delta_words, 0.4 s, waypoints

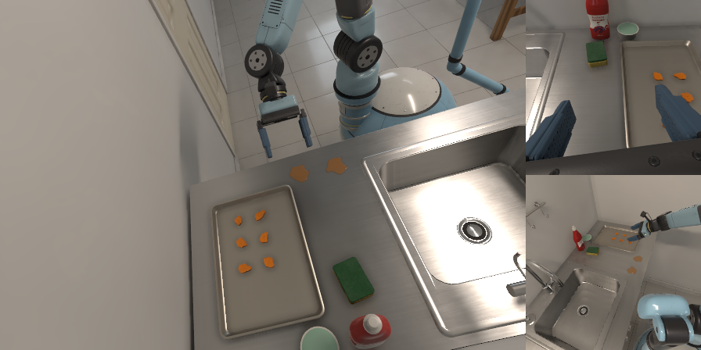R -75 576 472, 15 56 -82, -96 -13 -26, 94. Camera 1703, -20 81 56, 97 24 0

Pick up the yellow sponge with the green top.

R right 52 down 19 near 136 tipaway 10 ccw 4 tipright 3
